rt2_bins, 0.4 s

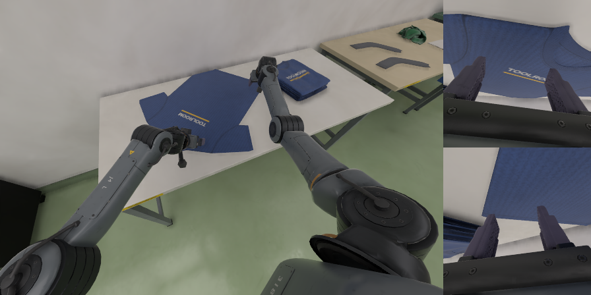R 631 -777 874, 42 -38 -82, 67 74 0, 57. L 576 -240 874, 33 -52 -79, 84 54 0, 87. Base. Head -46 57. Camera 209 -50 1418, 38 -39 -84, -72 -70 0

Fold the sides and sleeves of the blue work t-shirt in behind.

0 129 128 106 127 127 128 100 129 127 106 128 126 128 87 128 128 128 128 128
